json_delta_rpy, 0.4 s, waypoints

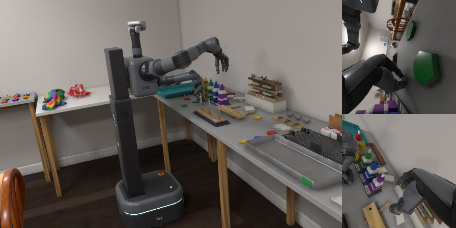R 553 -226 270, 1 0 -100, 87 49 1, 60, tips 16 8 124, 27 84 125, 6 85 125, -13 40 67. L 492 -33 18, 27 -62 -74, 79 58 -20, 0, tips 15 -33 124, 24 -57 126, 6 -44 69, -13 -40 61. Base. Camera -482 -2172 669, 30 91 -29, 93 -34 -10

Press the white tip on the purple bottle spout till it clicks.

{"right": {"position": {"x": 0.2, "y": -0.2, "z": -0.1}, "thumb": {"thumb_x": 0.1, "thumb_y": 0.1, "thumb_z": 0.0}, "index": {"index_x": 0.3, "index_y": 0.8, "index_z": -0.4}, "middle": {"middle_x": 0.0, "middle_y": 0.1, "middle_z": 0.0}, "ring": {"ring_x": -0.2, "ring_y": -0.5, "ring_z": 0.3}}, "left": {"position": {"x": -1.5, "y": 3.2, "z": 23.4}, "rotation": {"roll": 0.5, "pitch": 1.2, "yaw": 1.1}, "thumb": {"thumb_x": 2.3, "thumb_y": -3.6, "thumb_z": -1.3}, "index": {"index_x": 0.0, "index_y": 5.5, "index_z": -2.1}, "middle": {"middle_x": 0.0, "middle_y": -0.1, "middle_z": -0.7}, "ring": {"ring_x": 0.0, "ring_y": -1.0, "ring_z": -1.4}}}
